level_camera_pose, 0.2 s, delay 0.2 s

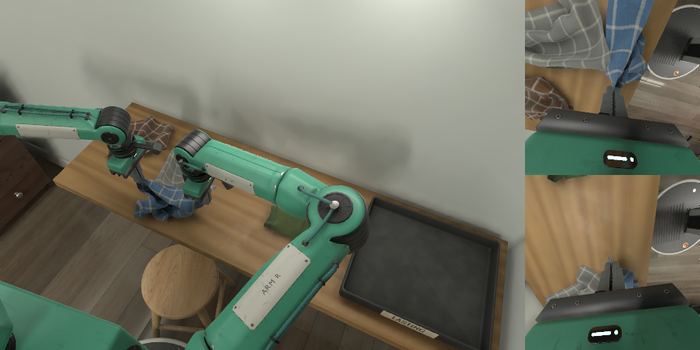R -151 831 535, 0 100 1, -35 1 -94, 2. L -351 827 605, 1 100 0, -34 0 -94, 3. Base. Camera 927, 0 80 60, 100 0 0
R462708384500600501465501406002 L412707401501600500466500406003 B500500500

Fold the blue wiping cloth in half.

R461699378500600500462500408000 L412699397501600500462500407001
